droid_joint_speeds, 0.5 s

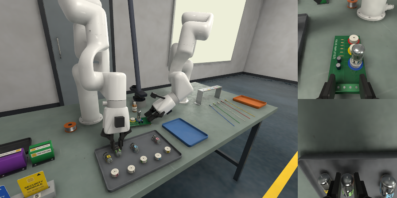R joints -28 -12 41 170 -20 7 -144, 372 -278 42, 25 -12 -96, 7 99 -11, 21. L joints 26 11 23 153 116 43 -164, 229 -42 40, -17 -80 -57, -98 20 0, 39. Camera 834 -407 433, -80 47 -38, 49 87 4

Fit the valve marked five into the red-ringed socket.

[0.69, -0.23, -0.52, -0.18, 0.65, 0.80, -0.24, 1.00, 0.00, 0.00, 0.00, 0.00, 0.00, 0.00, 0.00, 0.67]
